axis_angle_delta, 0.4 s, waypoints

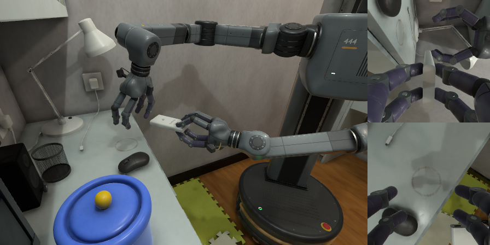R 477 -748 893, -2 -28 -96, -98 17 -3, 90, tips 22 -59 176, 22 51 176, -22 51 176, -22 -47 175. L 431 -567 866, -13 -99 -1, 0 -1 100, 10, tips 22 14 175, 22 -15 175, -22 -15 175, -22 14 175. Camera 1003 -376 1218, -83 -27 -49, -32 95 2

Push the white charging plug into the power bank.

right position: 1.8 -5.5 -2.0; rotation: -0.99 -0.03 -0.16 6.7; gripper: 5.7; thumb: 0.0 1.7 -0.7; index: 0.0 -1.9 -2.1; middle: 0.0 -1.9 -2.1; ring: 0.0 1.9 -2.0
left position: 0.0 0.0 0.1; rotation: -0.98 0.12 -0.18 0.3; gripper: 0.0; thumb: 0.0 -2.9 -1.6; index: 0.0 4.1 -2.5; middle: 0.0 4.1 -2.5; ring: 0.0 -4.0 -2.4
